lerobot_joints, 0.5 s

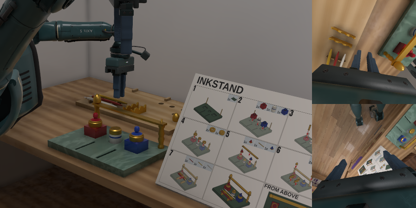R joints 147 33 -105 102 -41 98 -114, 332 -117 401, 0 0 -100, 0 100 0, 110. L joints 47 82 -46 91 -88 93 -29, 393 492 99, -4 -12 -99, -59 -80 12, 19. Torso joints 371. Base. Camera 213 -1132 613, 17 93 -32, 98 -17 3
{"right_j1.pos": 147.2, "right_j2.pos": 33.0, "right_j3.pos": -105.3, "right_j4.pos": 102.0, "right_j5.pos": -40.5, "right_j6.pos": 98.4, "right_j7.pos": -113.9, "right_grip.pos": 100, "left_j1.pos": 47.3, "left_j2.pos": 81.9, "left_j3.pos": -45.7, "left_j4.pos": 91.2, "left_j5.pos": -88.2, "left_j6.pos": 93.5, "left_j7.pos": -28.8, "left_grip.pos": 17, "t1.pos": 371.0, "forward.pos": 0.0, "left.pos": 0.0, "turn_left.pos": 0.0}

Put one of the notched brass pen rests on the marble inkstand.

{"right_j1.pos": 147.2, "right_j2.pos": 32.9, "right_j3.pos": -105.2, "right_j4.pos": 101.9, "right_j5.pos": -40.5, "right_j6.pos": 98.5, "right_j7.pos": -113.9, "right_grip.pos": 100, "left_j1.pos": 54.5, "left_j2.pos": 74.5, "left_j3.pos": -50.6, "left_j4.pos": 77.1, "left_j5.pos": -92.7, "left_j6.pos": 97.7, "left_j7.pos": 2.4, "left_grip.pos": 17, "t1.pos": 370.6, "forward.pos": 0.0, "left.pos": 0.0, "turn_left.pos": 0.0}
